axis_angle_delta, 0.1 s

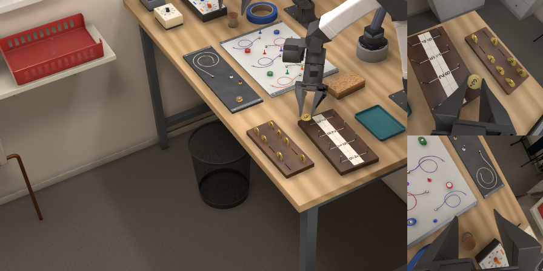R 335 -333 117, 47 26 -84, 86 -34 38, 75. L 389 203 67, 45 49 -75, 72 -70 -2, 29. Camera 1228 1436 1334, -29 -69 -67, -89 45 -8

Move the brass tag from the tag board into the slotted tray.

left position: 0.1 0.1 0.7; rotation: -0.68 -0.28 0.68 7.8; gripper: 2.6
